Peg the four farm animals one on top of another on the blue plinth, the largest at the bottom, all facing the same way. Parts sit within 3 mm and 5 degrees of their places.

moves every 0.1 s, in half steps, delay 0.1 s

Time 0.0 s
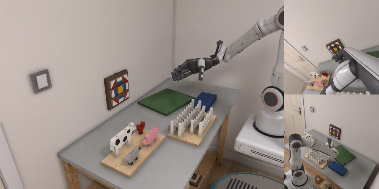C525 R561607531447538424419504559136t521485675i530648677m506649678r482650673l460647646e658529483

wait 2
Ri501500500m501500500r500485502l500497502
Ri503500500m502500500r501441491l502469509
Rm503500500r502417458l509424494
Ri502501500r503433425l510416454
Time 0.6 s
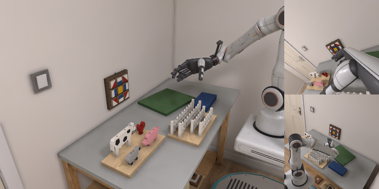C525 R561607531447538424419504559136t521485675i533648677m508649678r484571644l467584648e658529483

Rr502472437l506449436
Rr501496469l501488453
Rr501500493l500501482
Rr501500497l500502494
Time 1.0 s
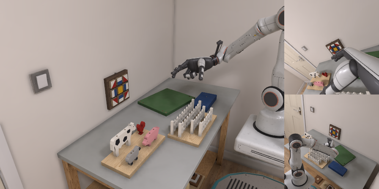C525 R561607531447538424419504559136t521484675i533648677m509649678r486557596l469554589e658529483

Rr500500498l501501496 B500504500
Rl501500497 B500514500
Rl501500498 B500528500
B500542500
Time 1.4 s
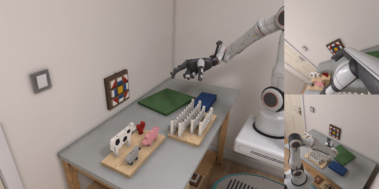C525 R558607527446537424419504559136t521484675i533648677m509649678r486557594l470555585e654529478

B500551500
R499500496 B500557500
B500559500
B499558500
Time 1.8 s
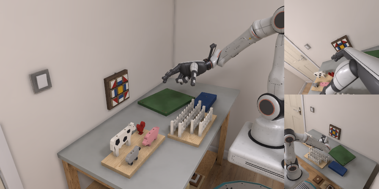C525 R542607507447538424419504559136t521484675i533648677m509649678r486557594l470556585e639529459

B499555500
B500546500
B500536500
B500523500
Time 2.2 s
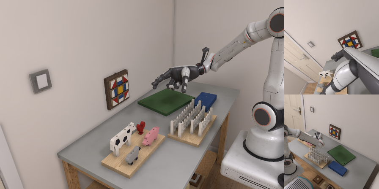C525 R529607490447538424419504559136t521484675i533648677m509649678r486557594l470556585e627529442

hold
hold
hold
hold
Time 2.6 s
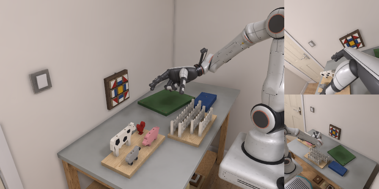C525 R528607489446538424419504559136t521484675i533648677m509649678r486557594l470556585e625529441

hold
hold
hold
hold
R499498498504500499500t500505502i501494501m500494500
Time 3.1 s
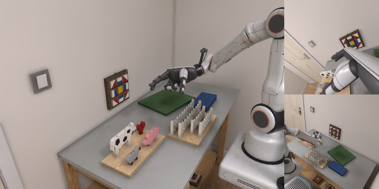C525 R528607489447538424419504559136t521484675i533648677m509649678r486557594l470556585e625529441

R497496497507500496500t500511502i501489501m500489500
R492494494512500492500t500511501i500490500m500488500
R489492491517498488500t500511500m500488500
R483492486521498485500t500509499i500493499m500488500
